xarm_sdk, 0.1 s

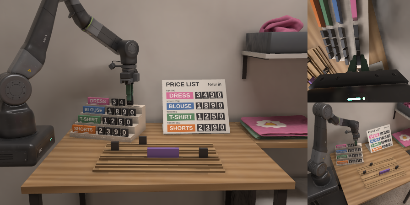R 495 228 958, 0 0 -100, 31 95 1, 11. Base. Camera 572 -1167 1225, 2 98 -20, 100 -3 -1
arm.set_servo_cartesian([494.5, 228.0, 958.4, 179.7, 0.1, 161.9])
arm.set_gripper_position(83)
base.move(0.0, 0.0, 0.0)

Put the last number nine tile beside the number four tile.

arm.set_servo_cartesian([492.4, 228.6, 957.6, 179.7, 0.1, 161.9])
arm.set_gripper_position(0)
base.move(-0.1, 0.1, 0.0)
